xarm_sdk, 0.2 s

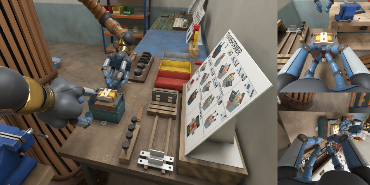R 476 -235 185, -6 70 -71, 66 56 50, 35, tips 0 -27 179, 28 0 179, 0 28 179, -28 0 178. L 456 10 128, 7 -88 -48, -68 -39 62, 23, tips 0 21 179, 21 0 179, 0 -21 179, -21 0 179. Base. Camera 788 -573 542, -27 77 -58, 95 32 0
right.set_servo_cartesian([475.8, -234.8, 184.5, 144.9, -29.9, 149.4])
right.set_gripper_position(152)
right.move_thumb(0.0, -27.0, 178.6)
right.move_index(27.7, 0.4, 178.8)
right.move_middle(-0.3, 27.6, 179.0)
right.move_ring(-27.6, 0.0, 178.5)
left.set_servo_cartesian([456.3, 10.4, 128.1, 127.5, -38.4, -20.8])
left.set_gripper_position(100)
left.move_thumb(0.0, 21.1, 178.6)
left.move_index(21.4, -0.3, 178.8)
left.move_middle(-0.1, -21.4, 178.9)
left.move_ring(-21.3, -0.5, 178.6)
base.move(0.0, 0.0, 0.0)

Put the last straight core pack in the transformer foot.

right.set_servo_cartesian([475.3, -234.0, 184.9, 145.0, -29.9, 149.4])
right.set_gripper_position(151)
right.move_thumb(0.0, -27.1, 178.6)
right.move_index(27.5, 0.5, 178.8)
right.move_middle(-0.5, 27.3, 178.9)
right.move_ring(-27.6, 0.2, 178.8)
left.set_servo_cartesian([473.3, 22.6, 147.3, 133.8, -35.5, -24.1])
left.set_gripper_position(170)
left.move_thumb(0.0, 29.5, 178.6)
left.move_index(29.1, -0.3, 178.9)
left.move_middle(-0.1, -29.7, 178.7)
left.move_ring(-28.9, -0.5, 178.6)
base.move(0.1, 0.0, 0.0)
